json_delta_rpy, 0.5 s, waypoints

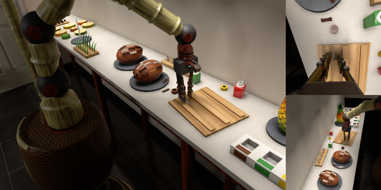R 545 -182 903, 0 0 -100, 100 0 0, 26. Base. Camera 40 -921 1510, 31 77 -55, 89 -44 -11

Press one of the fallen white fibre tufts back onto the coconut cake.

{"arm": {"position": {"x": 4.5, "y": 0.0, "z": -14.0}, "rotation": {"roll": -0.1, "pitch": -0.3, "yaw": 0.0}, "grip": 0.06}, "base": {"forward": 0.1, "left": 0.5, "turn_left": 0.0}}
